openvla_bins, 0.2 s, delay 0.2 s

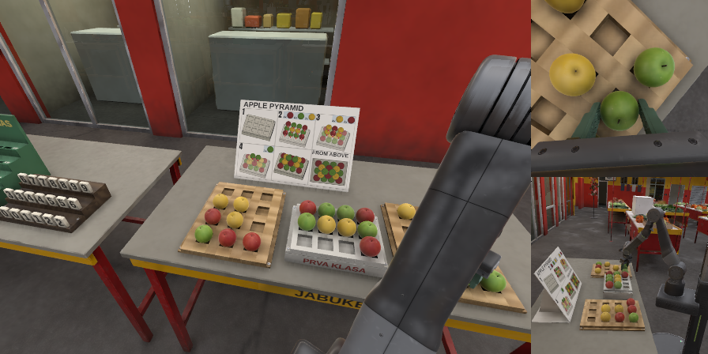R 520 261 670, 26 78 58, 54 38 -75, 55. Base. Camera 626, 0 -81 -59

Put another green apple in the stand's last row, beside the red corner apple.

122 109 115 128 128 128 120 128 128 128
